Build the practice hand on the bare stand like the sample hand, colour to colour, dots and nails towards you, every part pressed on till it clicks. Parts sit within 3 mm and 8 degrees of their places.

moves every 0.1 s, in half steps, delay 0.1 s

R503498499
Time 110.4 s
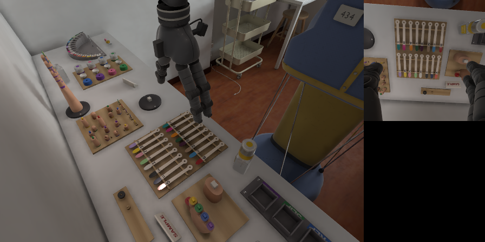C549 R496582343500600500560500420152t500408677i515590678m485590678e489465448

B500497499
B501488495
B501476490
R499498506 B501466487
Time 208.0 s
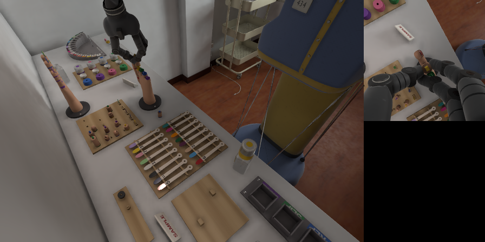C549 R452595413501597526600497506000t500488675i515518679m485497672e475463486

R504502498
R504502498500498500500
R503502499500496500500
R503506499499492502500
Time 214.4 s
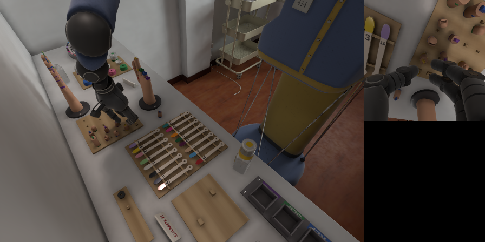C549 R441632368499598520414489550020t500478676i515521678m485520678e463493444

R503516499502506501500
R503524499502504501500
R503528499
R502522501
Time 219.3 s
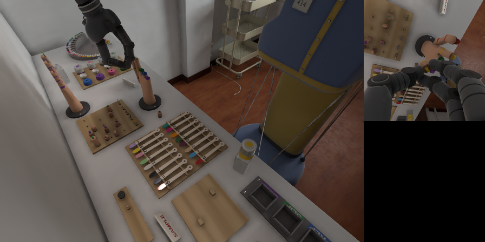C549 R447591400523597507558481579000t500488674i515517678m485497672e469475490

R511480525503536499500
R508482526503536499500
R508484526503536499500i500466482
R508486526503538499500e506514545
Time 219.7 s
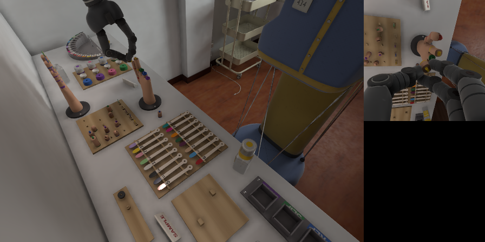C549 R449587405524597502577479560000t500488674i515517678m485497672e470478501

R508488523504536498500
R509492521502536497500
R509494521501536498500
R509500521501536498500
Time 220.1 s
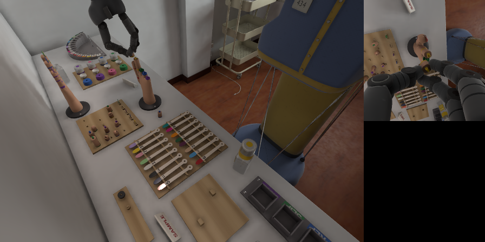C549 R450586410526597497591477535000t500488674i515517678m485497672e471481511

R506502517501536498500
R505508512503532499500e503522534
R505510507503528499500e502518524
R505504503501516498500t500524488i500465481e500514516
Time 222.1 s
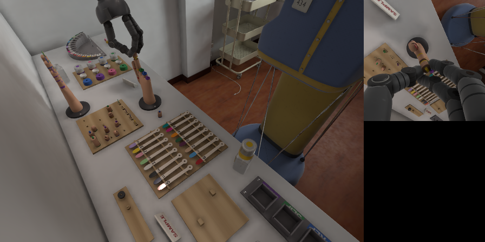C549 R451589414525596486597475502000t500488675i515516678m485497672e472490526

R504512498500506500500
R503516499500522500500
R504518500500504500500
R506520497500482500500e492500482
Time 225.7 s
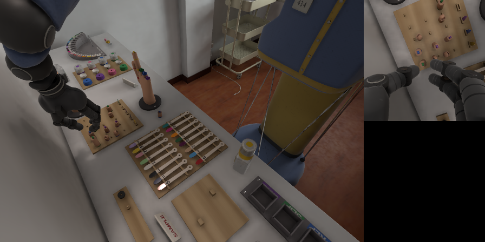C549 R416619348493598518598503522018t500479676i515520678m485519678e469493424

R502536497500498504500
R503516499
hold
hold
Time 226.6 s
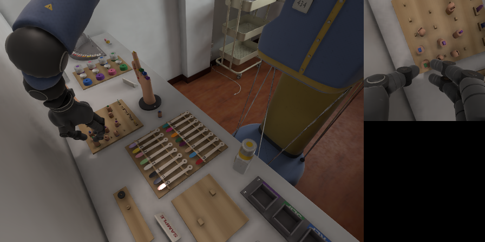C549 R415629347490598518597506524018t500479676i515520678m485519678e468499422

R503528499
R502522501
R503512502
hold
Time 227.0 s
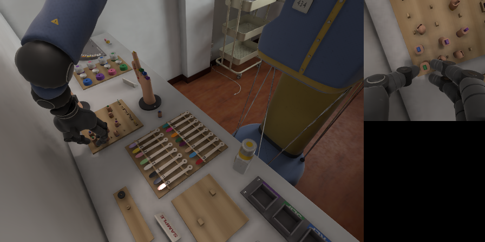C549 R415635347489598519597506525018t500479676i515520678m485519678e468503420

R503498499
hold
Rt500504500i500495500m500495500
hold
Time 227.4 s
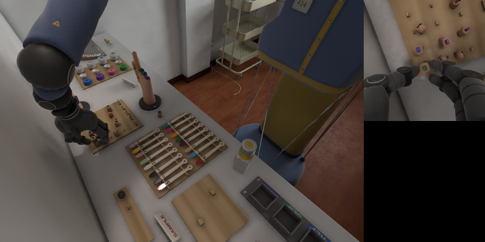C549 R415635347489598519597506525018t500479676i515520678m485519678e468503420

Rt500504500i500494499m500495500
Rt500499500i500499499m500495500
Rm500495500
Rm500495500
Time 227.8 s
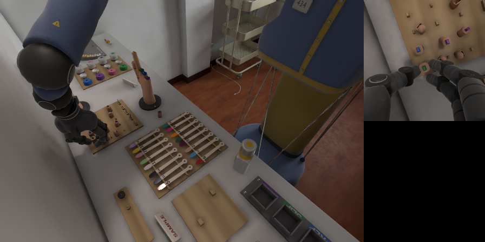C549 R415635347489598519597506525011t500482677i515517679m485514678e468503420

Rm500495500
Rt500502500i500499500m500500499
Rt500504499i500497499m500499499
hold
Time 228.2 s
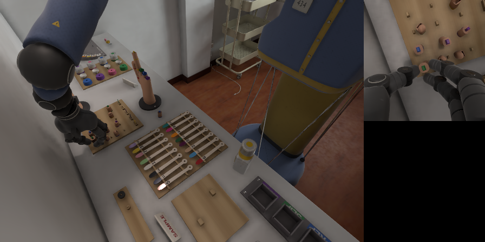C549 R415635347489598519597506525010t500481676i515517678m485509678e468503420

Ri500496499
Rm500499500
hold
Ri500496499
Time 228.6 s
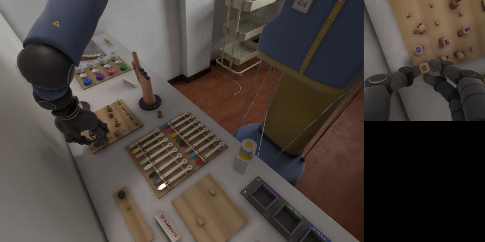C549 R415635347489598519597506525008t500482676i515517678m485508677e468503420

R503494499t500503499
R503490499
R503486499
R503486502
R503488502
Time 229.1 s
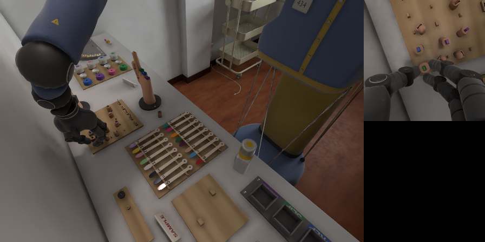C549 R415634347489598519597506525007t500482676i515517678m485508677e468502421

hold
hold
hold
R503484499t500510496i500489496m500494497e505496491
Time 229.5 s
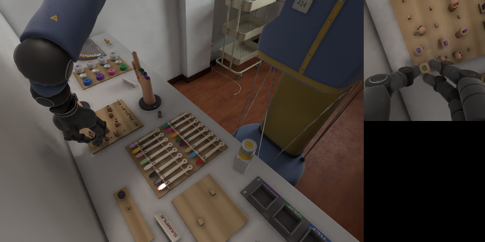C549 R415633347489598519597506525007t500482676i515517678m485508677e468502421

R504470500t500521490i500481492m500485493
R509448508501502498500t500531483i500472486m500478488
R514432520i500471486m500483491
R524422535501504498500t500527485i500469485
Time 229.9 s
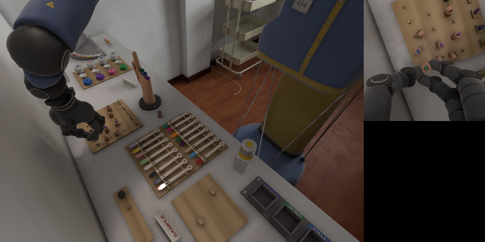C549 R416625348490598519597505524000t500487674i515517678m485497672e469497422

R536420549502506497500i500468485
R544424560502506497500t500526486e503446555
R548430565504506498500
R550438569504506498500
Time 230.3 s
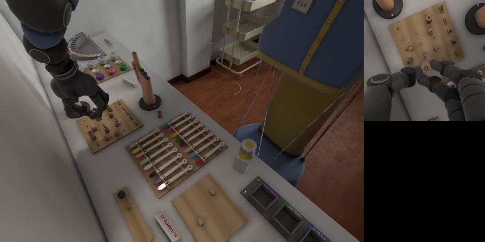C549 R424609360492598520598504521000t500487674i515517678m485497672e469485435

R553444572505506496500
R554448578503506495500
R555452576503506495500e516452565
R556458579505508496500e527440557
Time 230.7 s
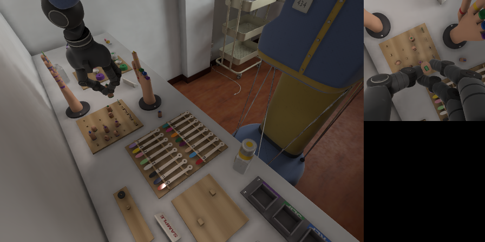C549 R435598376494597521599502517000t500487674i515517678m485496672e470475452

R560460581505508496500e521454563
R561466582503508495500e511474576
R557474581503508495500i500467483e506486577
R554486578505508496500e506494570
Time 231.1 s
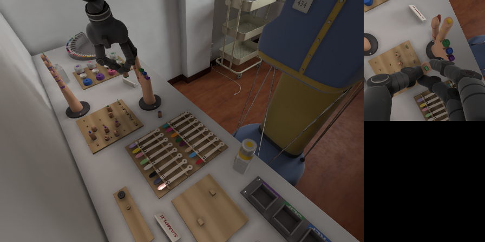C549 R447590394497597523599500511000t500487674i515517678m485496672e474464469

R550498569505506496500e501502558
R534510545503506495500e495510536
R519516523e492516514
R509514508
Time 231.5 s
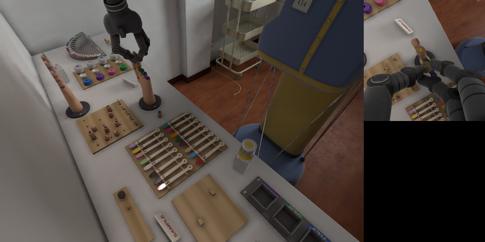C549 R455591406501597525600498507000t500487674i515517678m485496672e475463482

hold
hold
hold
R504500500500502500500
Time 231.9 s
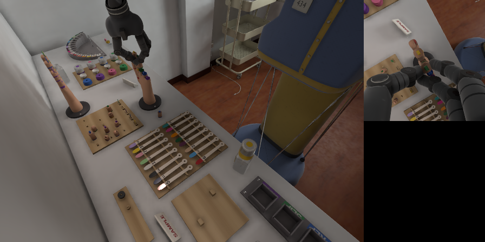C549 R456592407501597525600497507000t500487674i515517678m485496672e475464483

R503502499
R503504499499502502500t500525487
R503504499
R504506500500492500500
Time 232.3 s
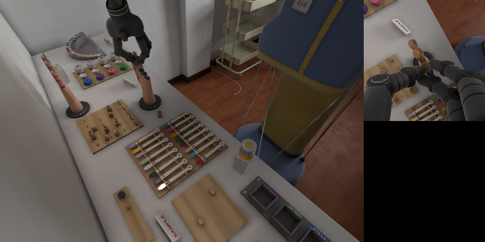C549 R456593407501597525600497505000t500487674i515517678m485496672e474465483

R504508500500488500500
R503510499502506501500
R500514500502522501500
R502516501500504500500
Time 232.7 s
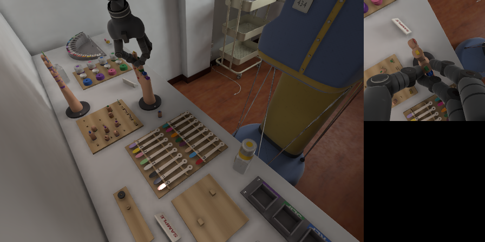C549 R456595407501597526600498504000t500487674i515517678m485496672e474465482

R503516502498482499500
R504514500498490499500t500528484i500471487
R502516501500506500500
hold
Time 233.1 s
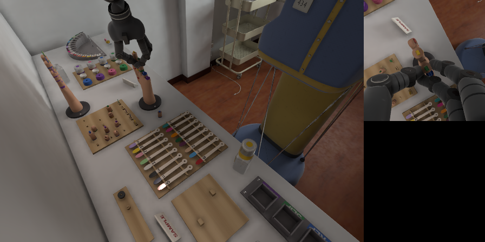C549 R456596407501597525600497507000t500488674i515518678m485496672e473466482

hold
hold
R504506500t500514494i500484495m500494497e498502503
R504500500t500500501i500499500m500499500e501498505
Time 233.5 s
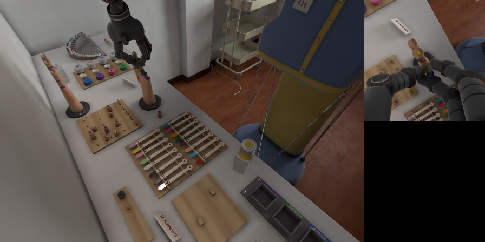C549 R456596407501597526600497505000t500488673i515518678m485497672e473467482

R506498501t500499500i500501500m500501500
R509498501t500498500i500502500m500503500
R509486501t500497499i500503499m500504499
R507470500t500497499m500504500
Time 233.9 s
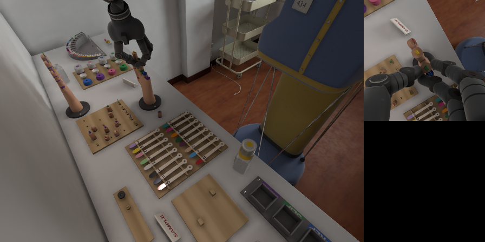C549 R456596407501597526600497506002t500485674i515520678m485499672e474466482

R504454500t500498499i500502500
R502446497i500499500e526458499
R489450482499498502500t500499501m500513503e533448475
R474464464498496503500t500498502m500516504e520466461
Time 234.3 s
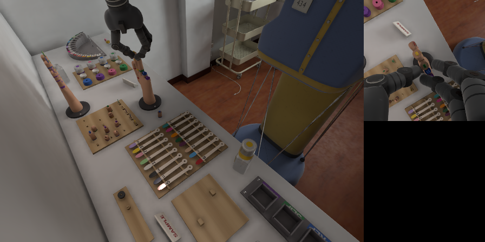C549 R456586407501597525600498506007t500482673i515522678m485502672e477460483

R458500448499494502500t500497502m500514504e495502444
R444530437499494502500t500497502m500509503e478526430
R440548433498494503500e470542427
R444550433497494505500e465554436
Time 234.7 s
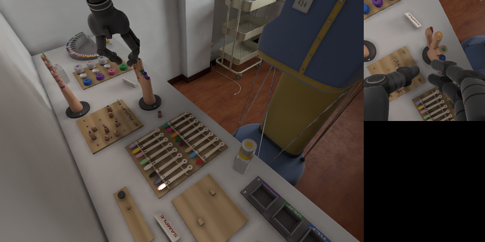C549 R446588395499597524600498510018t500479676i515521678m485519677e479458471

R446552434497494505500
R448554435497494505500
R449556433497494505500
R448556435498494503500
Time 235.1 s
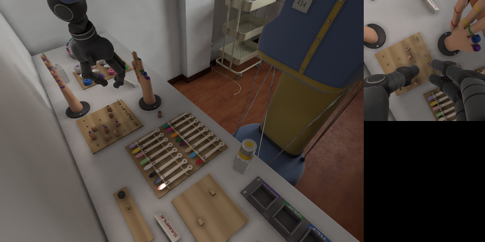C549 R433600381496597523599501514020t500478676i515521678m485520678e473468456

R447556437496492502500m500501500e487554427
R447558437495492504500e489556427
R450560439497494505500e483572434
R452560440497494505500e481580438
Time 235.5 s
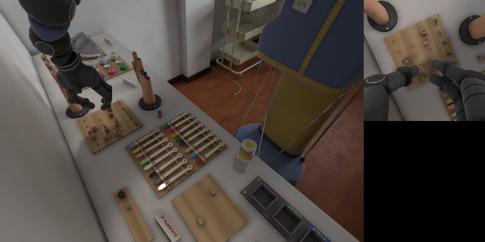C549 R421613366494597521598502519020t500478676i515521678m485521678e471479439

R455560446497494505500e480586451
R463556453497494505500e483584458
R476544470e491560472
R488528484498496503500
